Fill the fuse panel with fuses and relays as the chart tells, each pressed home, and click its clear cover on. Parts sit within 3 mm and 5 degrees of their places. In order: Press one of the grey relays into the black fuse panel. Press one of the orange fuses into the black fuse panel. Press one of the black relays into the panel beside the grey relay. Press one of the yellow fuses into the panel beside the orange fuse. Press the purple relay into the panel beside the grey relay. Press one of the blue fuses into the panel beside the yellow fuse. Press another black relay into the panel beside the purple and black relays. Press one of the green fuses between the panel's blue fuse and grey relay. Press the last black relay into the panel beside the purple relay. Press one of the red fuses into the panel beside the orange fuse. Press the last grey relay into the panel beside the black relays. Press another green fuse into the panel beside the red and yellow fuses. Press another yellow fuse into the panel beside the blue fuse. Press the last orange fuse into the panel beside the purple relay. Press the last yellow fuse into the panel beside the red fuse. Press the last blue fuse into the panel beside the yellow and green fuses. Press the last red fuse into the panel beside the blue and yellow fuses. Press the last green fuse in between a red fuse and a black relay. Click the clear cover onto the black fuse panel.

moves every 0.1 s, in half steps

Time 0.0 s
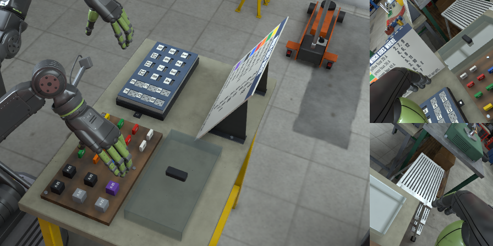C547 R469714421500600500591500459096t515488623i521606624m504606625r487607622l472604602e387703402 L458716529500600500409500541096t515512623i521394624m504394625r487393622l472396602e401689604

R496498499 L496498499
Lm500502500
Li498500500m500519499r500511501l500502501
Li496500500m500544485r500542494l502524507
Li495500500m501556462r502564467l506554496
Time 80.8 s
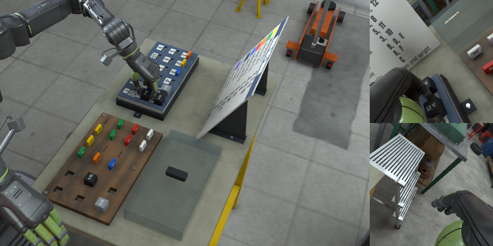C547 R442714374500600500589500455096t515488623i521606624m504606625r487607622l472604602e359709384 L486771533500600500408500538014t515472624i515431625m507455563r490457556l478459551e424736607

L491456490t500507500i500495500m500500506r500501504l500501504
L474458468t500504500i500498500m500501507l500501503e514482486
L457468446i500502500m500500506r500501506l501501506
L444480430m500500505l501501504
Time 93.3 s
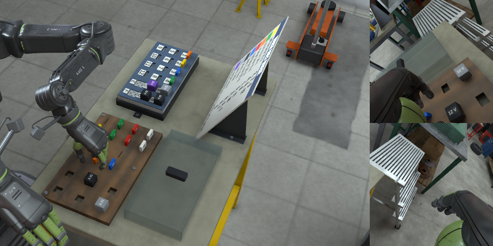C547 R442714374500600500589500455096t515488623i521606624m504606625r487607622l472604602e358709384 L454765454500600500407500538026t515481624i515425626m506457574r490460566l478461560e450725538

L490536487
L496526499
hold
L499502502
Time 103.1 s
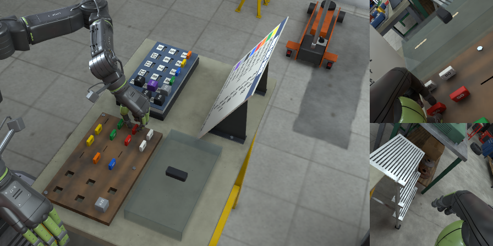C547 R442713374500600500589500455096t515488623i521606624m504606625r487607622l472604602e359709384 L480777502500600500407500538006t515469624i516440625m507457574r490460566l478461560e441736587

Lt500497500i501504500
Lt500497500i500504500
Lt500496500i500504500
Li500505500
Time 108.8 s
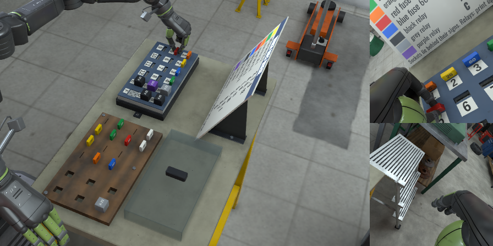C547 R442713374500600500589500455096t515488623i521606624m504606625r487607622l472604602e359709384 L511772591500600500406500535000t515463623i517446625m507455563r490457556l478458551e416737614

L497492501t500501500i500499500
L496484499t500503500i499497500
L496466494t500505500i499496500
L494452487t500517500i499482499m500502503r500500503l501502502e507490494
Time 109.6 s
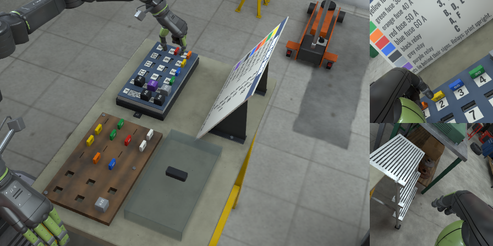C547 R442713374500600500589500455096t515488623i521606624m504606625r487607622l472604602e358709383 L506762575500600500406500535025t515481624i515425625m506456570r490459563l479461557e417735613

L466496398500502500500m500500505r500500502l500500502e509500493
L468496399r500500502e517496485
L468496397m500500502
L468496399r500501501l500500501
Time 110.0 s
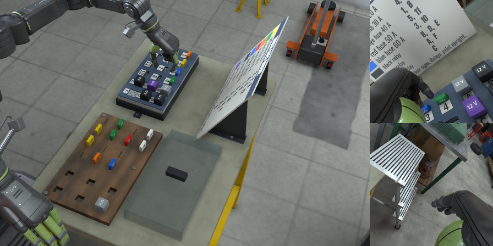C547 R442713374500600500589500455096t515488623i521606624m504606625r487607622l472604602e359709384 L499762553500600500407500535025t515481624i515426625m506456574r490459565l478461559e421735610

L465498400r500501501
L465498400
L468496399r500500501
L468496399498502499500e542488454
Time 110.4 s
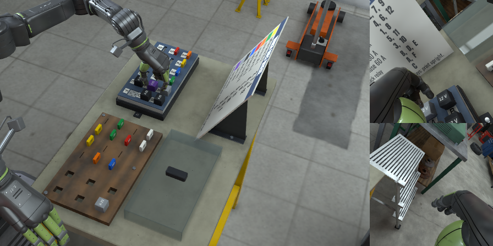C547 R442713374500600500589500455096t515488623i521606624m504606625r487607622l472604602e359709384 L492762530500600500407500536025t515481624i515426625m506456574r490460566l478460559e429734603

L467498400e541486452
L467498400e545490443
L467498400e547490433
L466498398e544486429
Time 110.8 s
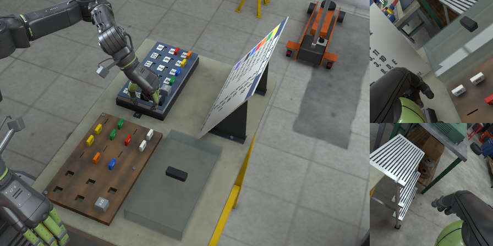C547 R442713374500600500589500455096t515488623i521606624m504606625r487607622l472604602e358709384 L485762508500600500407500536025t515481624i515426625m506456574r490459566l478460559e439731590

L467498400500502500500
L467496400
L467496400
L467498400
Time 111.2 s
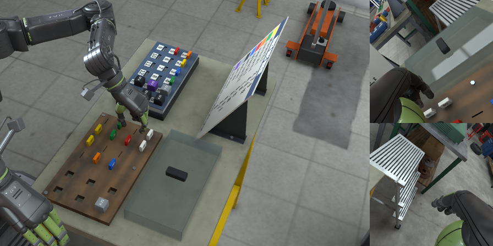C547 R442714374500600500589500455096t515488623i521606624m504606625r487607622l472604602e358709384 L478762485500600500407500537025t515481624i515426625m506456574r490459566l478460559e447729572

L467498400e521484405
L467498400e515484405
L467498400e508488404
L467498400500502500500
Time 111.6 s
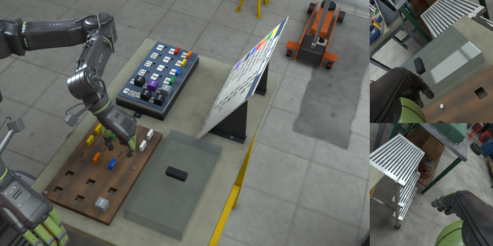C547 R442714374500600500589500455096t515488623i521606624m504606625r487607622l472604602e358709384 L472762463500600500407500537025t515481624i515426625m506456574r490459566l478460559e451726551

L468498403
L468498403
L468504403
L468512407e477502407
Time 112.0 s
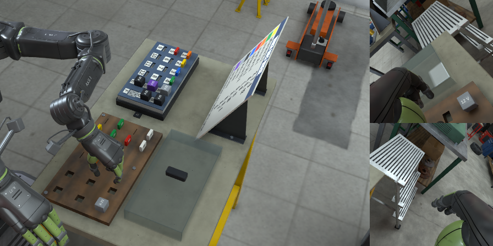C547 R442714374500600500589500455096t515488623i521606624m504606625r487607622l472604602e358709384 L465763441499600501407499538025t515481624i515426625m506456574r490459566l478460559e449725529

L476528430e480506436
L485538457
L494536483
L499526497498502499500
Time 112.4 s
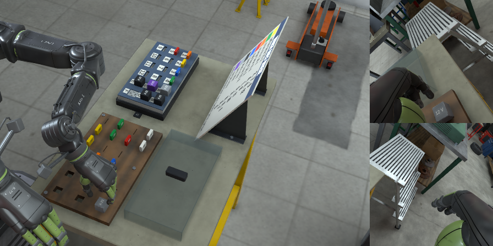C547 R442714374500600500589500455096t515488623i521606624m504606625r487607622l472604602e358709384 L462770432500600501407499538025t515481624i515426625m506456574r490459566l478460559e446728518

L500512504
L499502504
hold
hold
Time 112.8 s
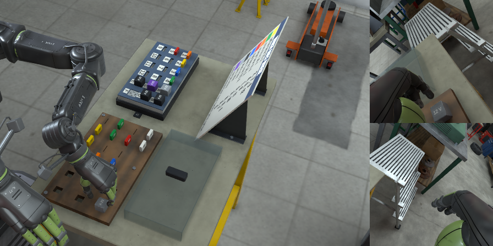C547 R442714374500600500589500455096t515488623i521606624m504606625r487607622l472604602e358709384 L462772432500600500408500538025t515481624i515426625m506456574r490459566l478460559e446729518

hold
hold
L500498504
L501498507
hold
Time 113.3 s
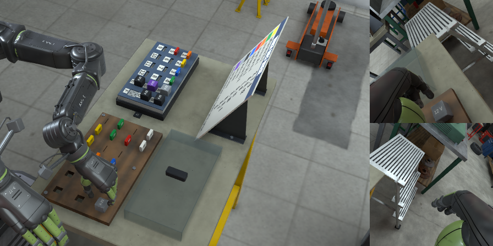C547 R442714374500600500589500455096t515488623i521606624m504606625r487607622l472604602e358709384 L462772432500600500408500538025t515481624i515426625m506456574r490459566l478460559e446729519

hold
hold
L499514502t500495500i500503500
L499530502
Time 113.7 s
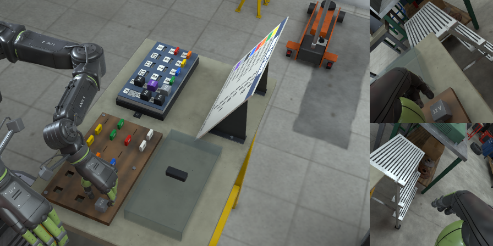C547 R442714374500600500589500455096t515488623i521606624m504606625r487607622l472604602e358709384 L462774432500600500408500538023t515479624i516427625m506456574r490459566l478460559e446730519

L501530503i500503500
L501518503t500496500i500503500
Li500503500
Lt500497500i499503500
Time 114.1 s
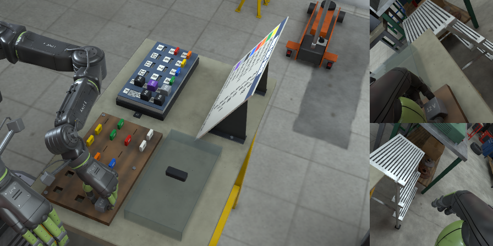C547 R442714374500600500589500455096t515488623i521606624m504606625r487607622l472604602e358709384 L463778432500600500408500538016t515475624i516430625m506456574r490459566l478460559e446732519

Lt500496500i499503500
Li500503500
L499498502t500496500i500504500
L499494502t500498500i500502500
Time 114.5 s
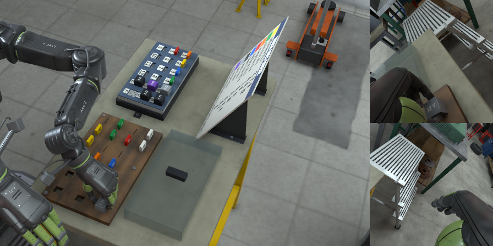C547 R442714374500600500589500455096t515488623i521606624m504606625r487607622l472604602e358709384 L463778432500600500408500538013t515472625i515432625m506456574r490459566l478460559e446732519

L499478502t500490497i501510497m500500498r500500498l501500498
L499458504t501482494i502518494m500500497r500500497
L500440511t502479493i503520494m500500497l501500497
L502428522m500500497r500500497e500460515
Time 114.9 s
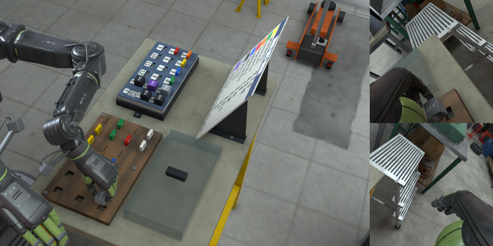C547 R442714374500600500589500455096t515488623i521606624m504606625r487607622l472604602e358709384 L463768433500600500408500538011t515471624i515433625m506456571r490460563l479460557e446729520

L505430552m500500497r500500497l501500498e509460542
L510440582m500500497l500500498
L514464600m500500497r500500497l500500498
L512486608
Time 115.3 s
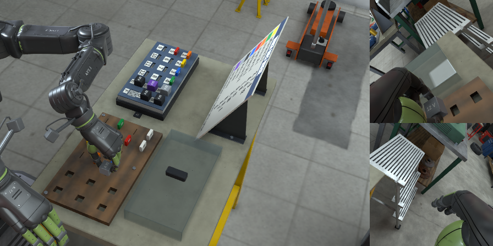C547 R442713374500600500589500455096t515488623i521606624m504606625r487607622l472604602e358709384 L465758452500600500408500538011t515471624i516433625m506456567r490460560l479460554e449723534

L512496610m500500497r500499497l500499498
L512498610e502508607
L512498608m500500497r500499498l500499498e494506605
L514498609e486508604
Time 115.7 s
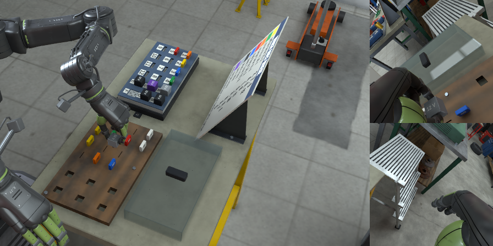C547 R442713374500600500589500455096t515488623i521606624m504606625r487607622l472604602e358709384 L468758476501600500408501538011t515471624i516433625m506456564r490459557l478459552e450725558

L514498609e478512608
L512498610m500499499r499499499l500499499e470516607
L512498608e462512599
L512498608
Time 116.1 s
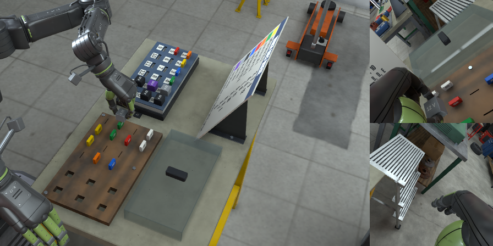C547 R442713374500600500589500455096t515488623i521606624m504606625r487607622l472604602e358709384 L471758500500600500408500538011t515471624i516433625m506455563r490458556l478458551e443727582

L512496608
L512498610
L512500608
L512502604
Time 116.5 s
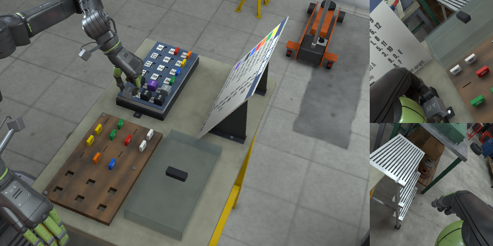C547 R442713374500600500589500455096t515488623i521606624m504606625r487607622l472604602e359709384 L474758524500600500408500538011t515471624i516433625m506455563r490458556l478458551e430732602

L508508587
L506514565
L504520538
L500520515
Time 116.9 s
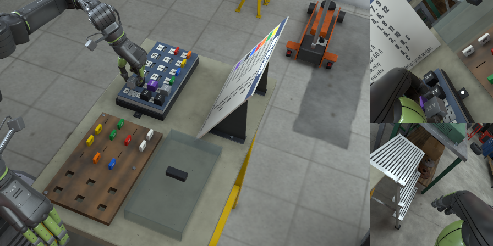C547 R442713374500600500589500455096t515488623i521606624m504606625r487607622l472604602e359709384 L475762537500600500408500539011t515471624i516433625m506455563r490458556l478458551e419735611

L499510504
hold
L496498499
hold
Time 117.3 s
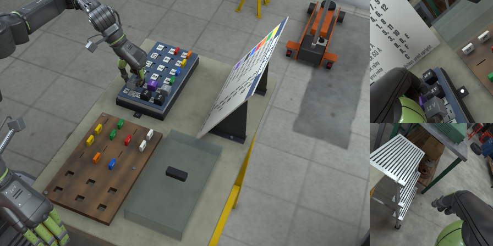C547 R442714374500600500589500455096t515488623i521606624m504606625r487607622l472604602e359709384 L475763537500600500408500538011t515471624i516433625m506455563r490458556l478458551e418735612

hold
hold
L497498497
hold
Lt503480494r500499499
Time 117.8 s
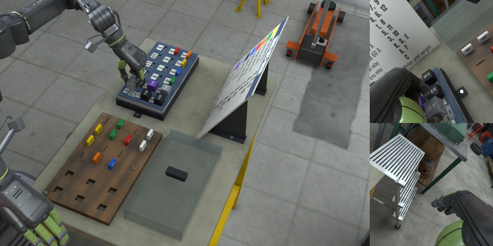C547 R442713374500600500589500455096t515488623i521606624m504606625r487607622l472604602e359709384 L475763537500600500408500538011t515471624i516433625m506455563r490458556l478458551e418735612

hold
L498496499
hold
L498502499t503472489i504528489
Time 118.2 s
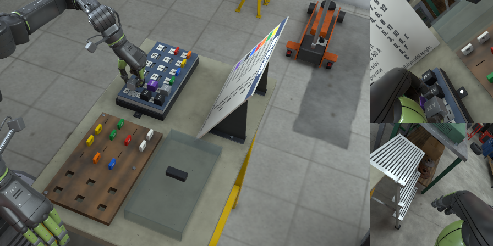C547 R442713374500600500589500455096t515488623i521606624m504606625r487607622l472604602e359709384 L475763537500600500408500538011t516470624i515433625m506455563r490457556l478458551e419735612

L499512504t504466485i506534485
L499518504t504464484i507535484
L499522502
L497526501
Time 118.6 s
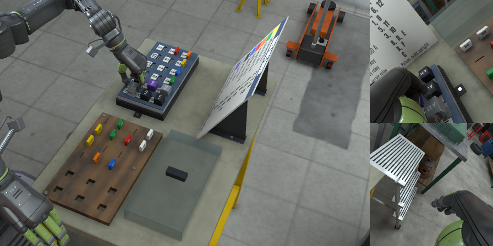C547 R442713374500600500589500455096t515488623i521606624m504606625r487607622l472604602e359709384 L476768537500600500408500538010t516470624i515434625m506455563r490457556l478458551e418736612

L497528501
L497530501
L495542502
L495546502
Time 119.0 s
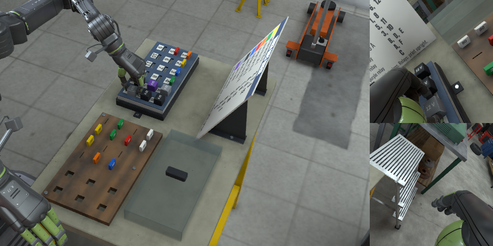C547 R441713374500600500589500455096t515488623i521606624m504606625r487607622l472604602e359709384 L475772537503600499408503538010t516469624i515434625m506455563r490457556l478458551e416736613

L497538503
L499530502
L500514500
L500506500
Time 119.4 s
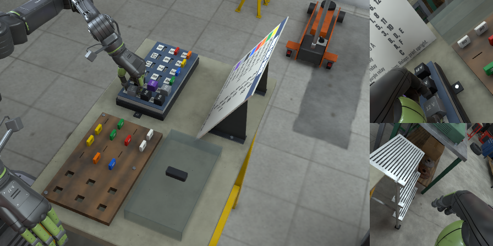C547 R442713374500600500589500455096t515488623i521606624m504606625r487607622l472604602e359709384 L475771537502600500408502538010t516469624i515433625m506455563r490457556l478458551e416736614

hold
hold
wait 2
L498504499t502479493i504521493
L498502499t500498500i500502500
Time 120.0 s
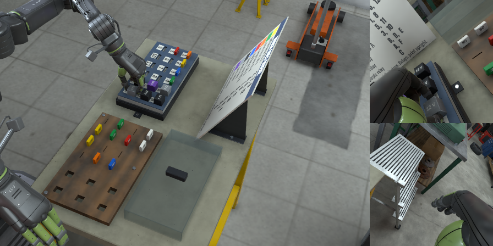C547 R442713374500600500589500455096t515488623i521606624m504606625r487607622l472604602e359709384 L475771537501600500408501538010t516469624i515433625m506455563r490457556l478458551e416736613

L500498500t500502500i500498500
L498490499t500504500i500496500
L498474499t500507500i500494500m500501502r500501502l500501501
L497460492t499507500i500494500m500501506r500501504l501502503
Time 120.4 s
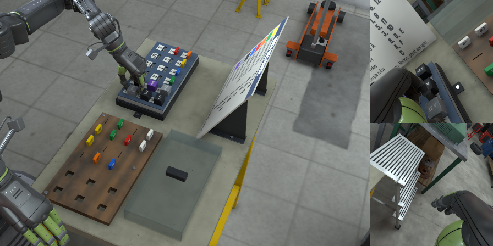C547 R442713374500600500589500455096t515488623i521606624m504606625r487607622l472604602e359709384 L475769537500600500408500538017t516474624i515429625m506455563r490457556l478458551e417736613

L491460468t499504500i500498500m500502507l501502506
L486466443i500502500m500501507r500501506l500500504e542484465
L481478423m500500506l500500502
L479488414500498500500r500500503l500500502
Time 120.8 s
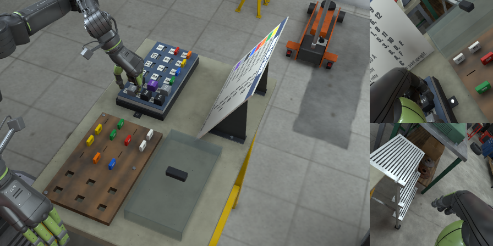C547 R442713374500600500589500455096t515488623i521606624m504606625r487607622l472604602e359709384 L473762526500600500408500538020t515478624i515428625m506457572r490459563l478460556e426733606

L477504413r500500502
L477514417r500500502
L482526439l501500501
L490534461r500500502
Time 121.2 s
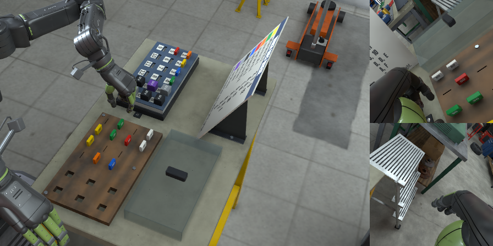C547 R442714374500600500589500455096t515488623i521606624m504606625r487607622l472604602e359709384 L469766509500600500407500538020t515478624i515429625m506457574r490459565l478460558e437732593

L494532483r500501501l501500501
L495524496l500501501
hold
L499502502
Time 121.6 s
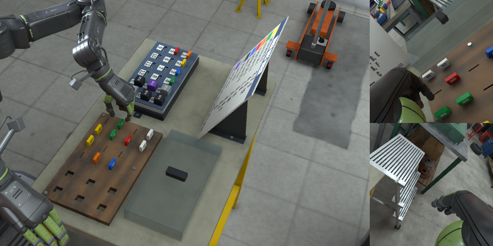C547 R442713374500600500589500455096t515488623i521606624m504606625r487607622l472604602e358709384 L468771507500600500407500538020t515478624i515429625m506457574r490460566l478461559e438734592

hold
hold
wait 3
L499496502
hold
